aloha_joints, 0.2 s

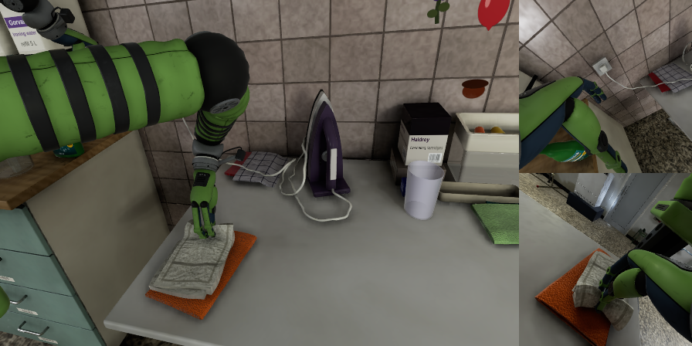R joints 43 75 42 84 119 -94 28, 504 -356 788, -13 0 -99, -99 -4 13, 10, tips 13 22 146, 23 46 144, 7 48 144. L joints -41 40 -16 100 -56 28 72, 654 -24 1116, 0 0 -100, -100 0 0, 118, tips 15 27 141, 23 -110 144, 6 -110 144. Torso joints 583. Camera -40 -685 1290, 82 28 -49, 26 -96 -10
[-0.722, 0.690, -0.283, 1.740, -0.979, 0.487, 1.252, 1.00, 0.015, 0.027, 0.141, 0.023, -0.110, 0.144, 0.006, -0.110, 0.144, 0.749, 1.303, 0.725, 1.474, 2.082, -1.644, 0.496, 0.08, 0.013, 0.022, 0.146, 0.023, 0.046, 0.144, 0.007, 0.048, 0.144, 0.583]

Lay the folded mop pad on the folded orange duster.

[-0.722, 0.690, -0.283, 1.739, -0.978, 0.487, 1.251, 1.00, 0.015, 0.027, 0.141, 0.023, -0.110, 0.144, 0.006, -0.110, 0.144, 0.749, 1.316, 0.716, 1.464, 2.072, -1.634, 0.492, 0.00, 0.015, 0.027, 0.147, 0.022, 0.042, 0.143, 0.006, 0.045, 0.143, 0.583]
